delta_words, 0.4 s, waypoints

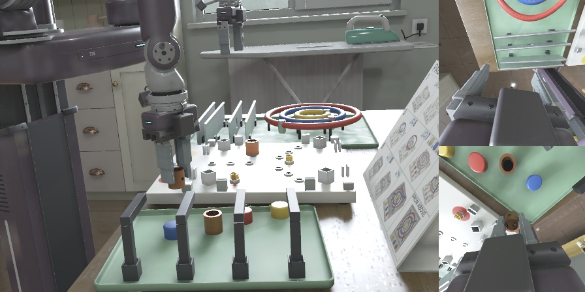R -100 294 850, 1 100 -1, -69 0 -72, 31. L 30 131 1505, 0 100 0, -41 0 -91, 94. Base. Camera 383, -2 28 96, 100 7 0

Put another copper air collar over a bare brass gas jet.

R right 77 up 10 away 65 ccw 19 close 10 L right 1 B500500500
